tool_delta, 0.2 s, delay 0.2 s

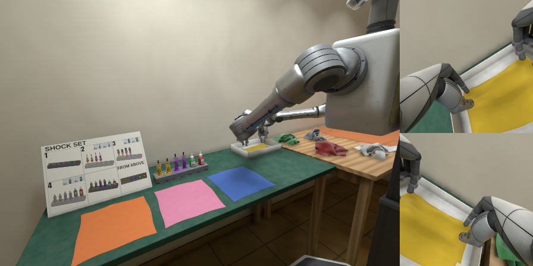R 455 415 1302, -2 99 -16, -44 14 89, 8, tips 16 33 134, 16 68 136, 7 47 80, -11 44 71. L 298 416 1223, 14 99 -8, 45 -14 -88, 8, tips 16 -33 135, 17 -68 136, 7 -47 80, -11 -43 71. Base. Camera 482, -1 25 97, 100 6 0

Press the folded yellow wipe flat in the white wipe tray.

R498485513500500500501t500500500i500501500m500500500r500500500 L500500500500500500501t500500500i499499500m500500500r500500500
